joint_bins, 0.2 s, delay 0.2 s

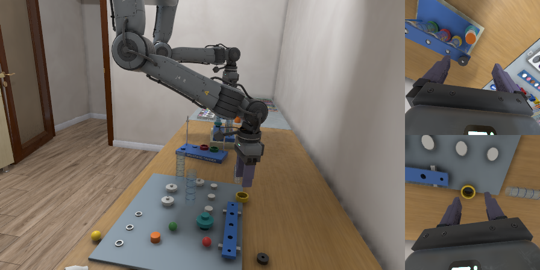R joints 2 7 -2 72 -23 -72 5, 412 -263 75, 0 0 -100, -33 95 0, 52. L joints -14 -6 25 112 3 -97 -4, 309 385 222, 0 0 -100, -42 91 0, 94. Torso joints 710. Base. Camera 375 -958 428, -13 94 -31, 99 16 6

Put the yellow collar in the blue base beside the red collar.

132 130 123 116 134 137 128 144 128 128 128 128 128 128 128 255 128 128 128 128
